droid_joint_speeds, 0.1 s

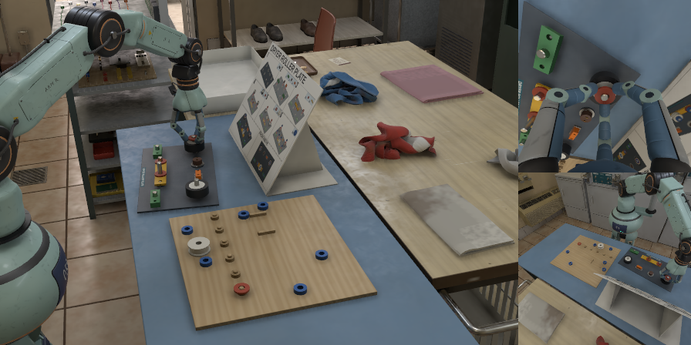R joints -45 61 56 -3 60 53, 468 477 914, 0 1 -100, 99 -12 0, 27, tips 0 -20 146, 18 11 146, -20 11 146. Torso joints 321. Base. Camera 260 -1212 1685, 20 86 -47, 97 -25 -4

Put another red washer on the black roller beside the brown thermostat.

[0.00, 0.00, 0.00, 0.00, 0.00, 0.00, 0.77, 0.000, -0.027, 0.001, 0.024, 0.012, 0.002, -0.014, 0.013, 0.001, 0.000, 0.000, 0.000, 0.00]
